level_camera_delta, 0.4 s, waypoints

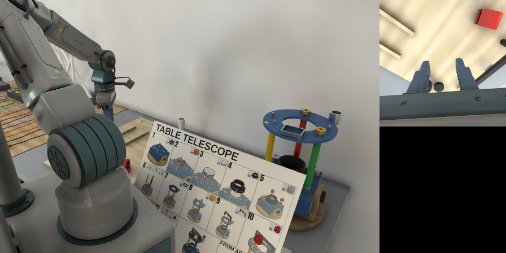R -285 463 948, 0 100 0, 9 0 -100, 40. Base. Camera 619, 0 45 89, 100 -1 0

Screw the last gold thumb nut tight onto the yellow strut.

R367564493501465501500 B500500500
